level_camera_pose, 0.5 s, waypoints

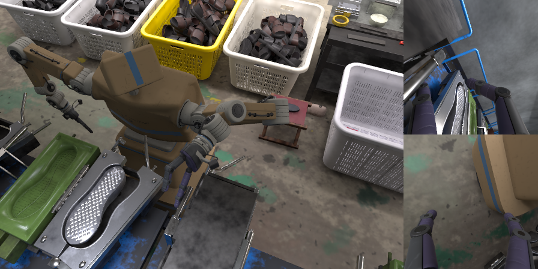R -646 1333 1068, 32 95 0, 70 -24 -67, 126, tips 0 -74 146, 0 74 147. L -94 739 379, -60 10 -80, -28 -96 9, 75, tips 0 1 140, 0 -91 139. Camera 1694, 0 80 60, 100 0 0
R339833517532595500570476433126t500500500i500500500 L476685345440510420472404509075t500500500i500500500

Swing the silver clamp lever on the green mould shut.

L471683347441510420468406512113t500570507i500529509
